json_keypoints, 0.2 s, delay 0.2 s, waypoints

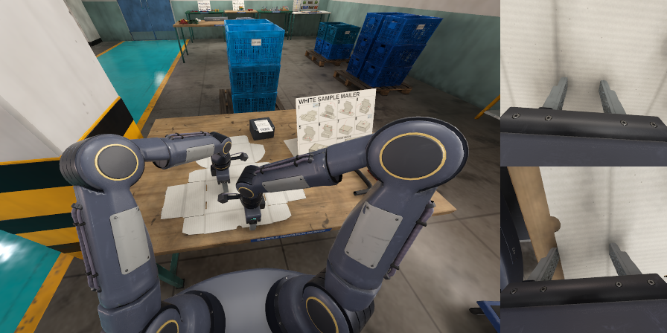R 336 -50 15, 5 0 -100, 100 3 5, 78. L 497 37 15, 0 0 -100, -100 -3 0, 49. Base. Camera 49 -10 593, 68 -9 -73, -13 -99 0
{"right": {"points": [329.7, -50.6, 134.5, 287.2, -51.8, 12.0, 385.2, -49.1, 17.4]}, "left": {"points": [496.1, 36.9, 134.9, 462.1, 36.2, 14.7, 531.0, 38.1, 15.0]}, "base": [0.0, 0.0, 0.000]}

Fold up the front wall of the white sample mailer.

{"right": {"points": [333.9, -50.6, 137.1, 293.9, -51.6, 14.0, 390.6, -49.0, 20.8]}, "left": {"points": [493.1, 37.2, 123.8, 458.9, 35.7, 3.7, 527.9, 37.7, 3.9]}, "base": [0.1, 0.0, 0.000]}
